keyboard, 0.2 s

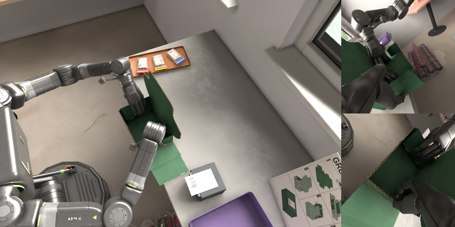R -25 1025 431, 39 90 -19, -37 34 87, 40, tips 20 44 124, 22 57 122, 0 141 112, -16 133 108, -28 100 105. L -163 1020 605, 7 99 -12, -46 14 88, 30, tips 14 -27 124, 20 -72 125, 3 -71 125, -13 -70 121, -27 -67 109. Base. Camera 1817, 1 87 50, 100 -1 0

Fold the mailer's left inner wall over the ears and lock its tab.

R> x15 L> z5 thumb 0 2 0 index 0 -3 0 middle 0 -2 0 ring 0 -4 0 little 0 -3 0
